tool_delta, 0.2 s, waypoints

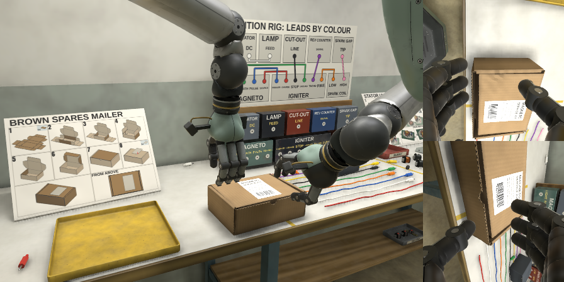R 189 275 658, -32 65 69, -27 -76 59, 42, tips 0 -31 145, 23 29 147, 0 29 146, -23 29 147. L 21 241 661, -7 98 16, -41 -18 89, 60, tips 0 39 145, 23 -38 147, 0 -38 146, -23 -38 146. Base. Camera 416, 0 25 97, 100 1 0

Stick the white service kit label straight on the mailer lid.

R501499500500500500501t500500500i500501500m500500500r500500500 L552491480499500500501t500500500i500500499m500500500r500499501 B501500500
